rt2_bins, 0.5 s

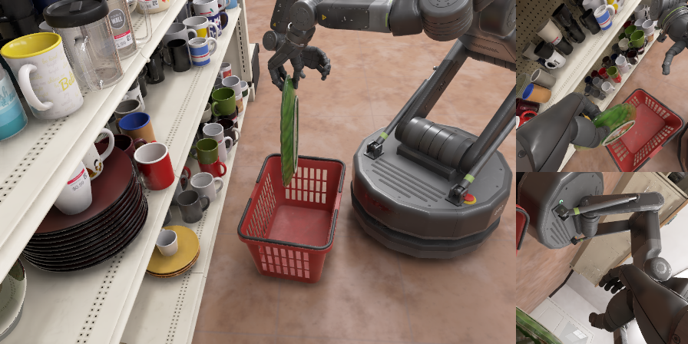R 247 -325 563, 57 81 -8, -82 56 -15, 52, tips 15 13 125, 21 80 125, 4 80 125, -13 81 121, -28 83 109. L 436 -216 646, -11 20 -97, -40 89 23, 0, tips 16 -40 124, 21 -54 126, 5 -52 125, -12 -48 121, -27 -48 109. Camera 1135 574 1231, -44 -63 -64, -77 63 -8

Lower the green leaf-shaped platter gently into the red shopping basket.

0 126 128 84 127 131 128 116 128 128 128 128 128 128 128 128 128 128 128 128 128 128 128 127 128 83 128 130 126 255 127 128 128 128 128 128 128 128 128 128 127 128 128 128 128
